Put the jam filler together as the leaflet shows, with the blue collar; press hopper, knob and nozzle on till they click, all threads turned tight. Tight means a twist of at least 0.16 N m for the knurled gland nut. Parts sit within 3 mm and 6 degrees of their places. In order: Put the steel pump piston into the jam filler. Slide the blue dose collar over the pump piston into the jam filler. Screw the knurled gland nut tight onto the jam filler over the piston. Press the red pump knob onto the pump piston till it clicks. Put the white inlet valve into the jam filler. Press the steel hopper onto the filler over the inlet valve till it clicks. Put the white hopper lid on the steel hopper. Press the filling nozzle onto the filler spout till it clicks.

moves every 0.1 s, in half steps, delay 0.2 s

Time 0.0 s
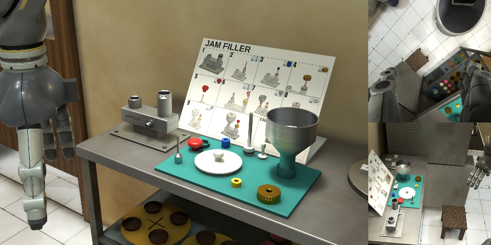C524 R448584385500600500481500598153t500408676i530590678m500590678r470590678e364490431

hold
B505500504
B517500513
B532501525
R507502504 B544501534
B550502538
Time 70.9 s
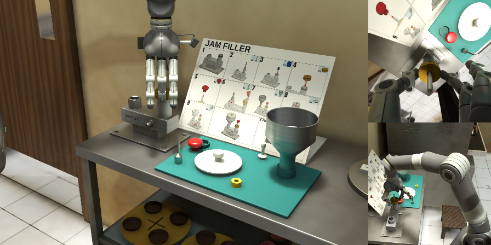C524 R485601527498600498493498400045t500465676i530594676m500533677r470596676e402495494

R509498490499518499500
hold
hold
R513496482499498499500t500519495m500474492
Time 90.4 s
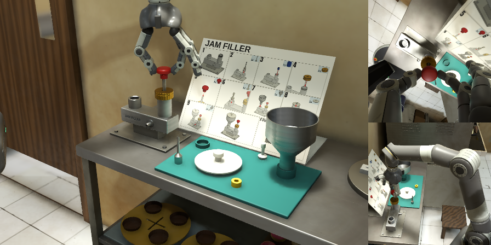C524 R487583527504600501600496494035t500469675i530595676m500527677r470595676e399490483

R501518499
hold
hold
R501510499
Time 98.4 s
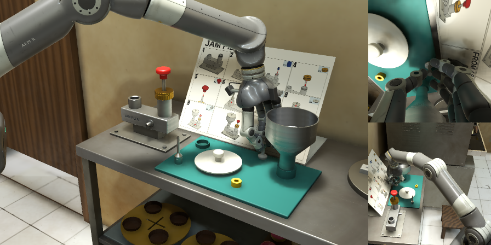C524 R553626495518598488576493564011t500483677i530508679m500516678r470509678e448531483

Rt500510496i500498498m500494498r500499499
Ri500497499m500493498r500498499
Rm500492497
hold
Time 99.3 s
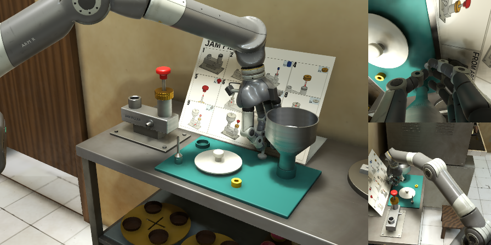C524 R553625495518598488576494564008t500486675i530505677m500517679r470507677e448530483

R471434520
R456420527501500499500
R441412532
R430410539
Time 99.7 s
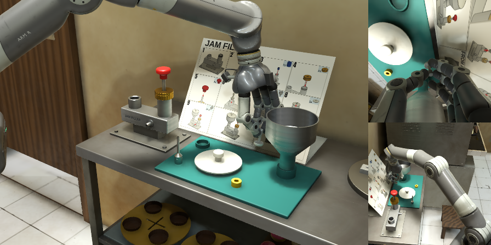C524 R549612499519598489576493564008t500486675i530505677m500517679r470507677e440520484

R423412543500502500500
R419418545501502499500
R413420545
R409426547501500501500
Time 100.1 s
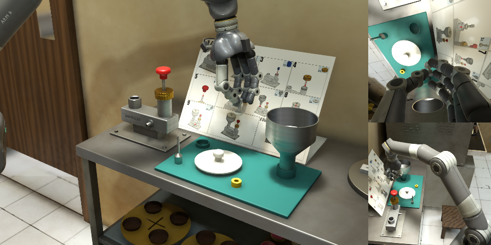C524 R533593508521597489576491564008t500486675i530505677m500517679r470507677e424504485

R407430548503500500500
R405436548
R402440551500502500500
R399448554500502500500t500506498m500490497
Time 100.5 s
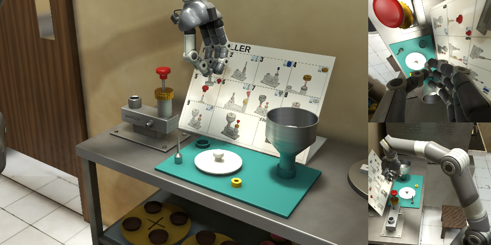C524 R512576518523597491576488564008t500486675i530505677m500517679r470507677e405493483

R395458556501500499500
R392474556
R391492555501502501500
R396522554501502501500
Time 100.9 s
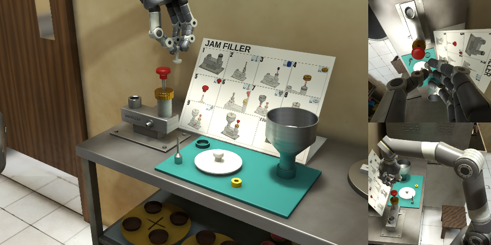C524 R489566530525597492576485563008t500486675i530505677m500517679r470507677e389487480

R405550548500500500500
R429572536500500500500
R454584523503500500500
R475584512
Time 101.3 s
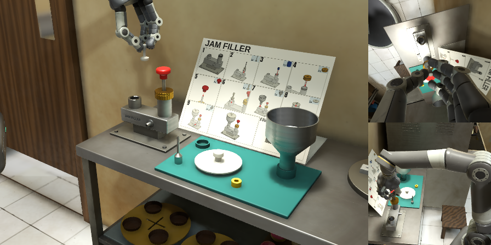C524 R467573541526596493576484563008t500486676i530505677m500517679r470507677e381485478

R485574508
R492560503
R497546500501500499500
R500530500
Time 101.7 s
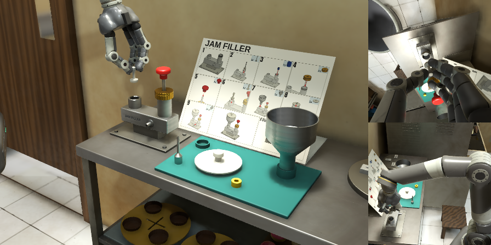C524 R462590544525596493576484562008t500486676i530505677m500517679r470507677e383486481

R500516500
R501508499
R500504497
R500502500
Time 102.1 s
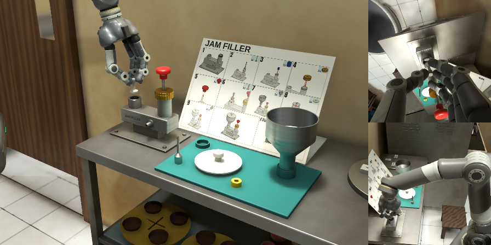C524 R462597544526596494576483562008t500486676i530505677m500517679r470507677e385486482

hold
Rm500489496r500499500
hold
hold
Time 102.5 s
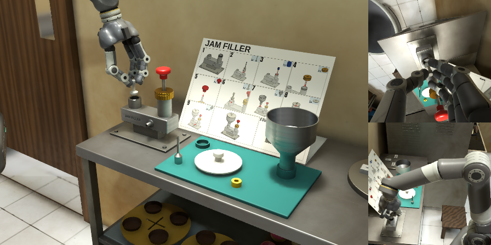C524 R462597544526596494576483562008t500486676i530505677m500517679r470507677e385486482

R500504497
R500508497500500497500
R501512499
R500514500
R500516500
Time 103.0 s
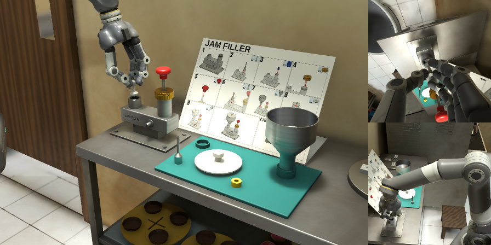C524 R462598543527596494576482562008t500486676i530505677m500517679r470506677e385486482

R499516499
R499516499
R500516500
R500516500
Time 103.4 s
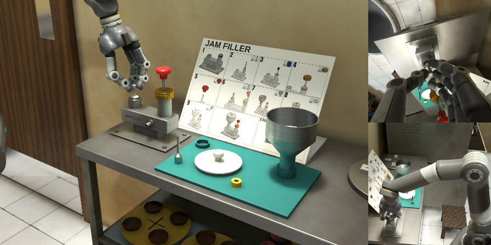C524 R462602543527596494576482562008t500486676i530505677m500517679r470506677e386487483

R500516500
R500512500
R500508500
hold
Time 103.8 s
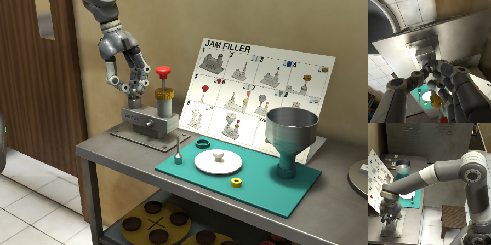C524 R462605543527596494576482562008t500486676i530505677m500517679r470506677e387487485

hold
R500494500t500503499m500494498
R500484500t500499500m500499500
R500470500t500498500i500502500m500502500r500502500
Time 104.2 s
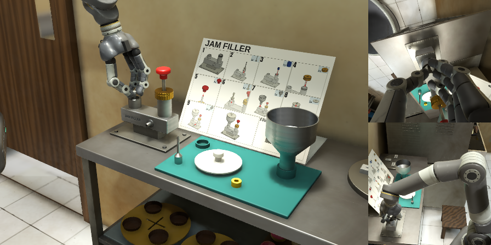C524 R462606543527596494576482562008t500486676i530505677m500517679r470506677e387487484

R500456500t500497500i500503500m500503500r500503500
R500442500t500497500i500505500m500504500r500505500
R500434500t500493500i500513501m500507500r500511501
R500434500t500492500i500515501m500506499r500513501
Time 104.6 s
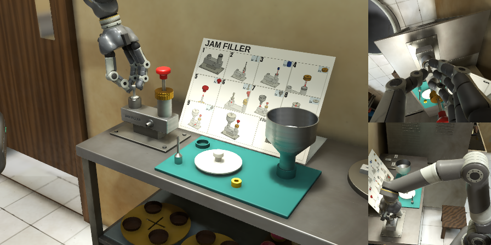C524 R462598543527596494576482562013t500483676i530507677m500519679r470508676e384486481

R503436500t500493500i500512501m500502499r500511501
R503442500i500507501
R500452500
R500462500
